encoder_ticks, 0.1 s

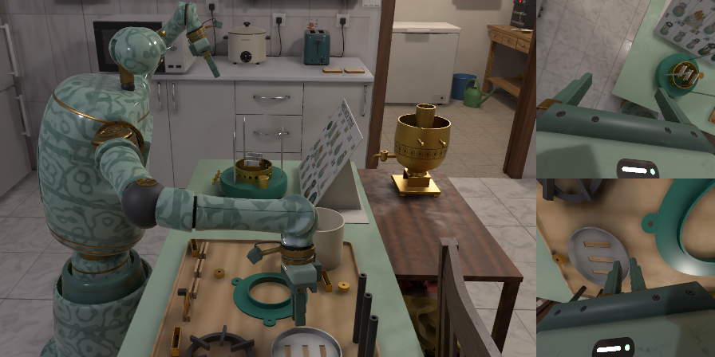R joints 115 80 -105 76 -131 101 -35, 483 -646 48, -1 -23 -97, 0 97 -23, 15. L joints 163 74 -95 121 162 -135 100, 415 341 346, 42 0 -91, -1 -100 0, 110. Torso joints 178. Base. Camera 270 -1410 705, 17 90 -41, 98 -19 1
3359,2964,854,2910,553,3194,1652,15,3900,2889,966,3425,3887,507,3186,110,178,0,0,2048

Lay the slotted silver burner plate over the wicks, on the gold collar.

3334,2962,854,2908,571,3159,1673,15,3900,2888,966,3426,3887,507,3186,110,178,0,0,2048
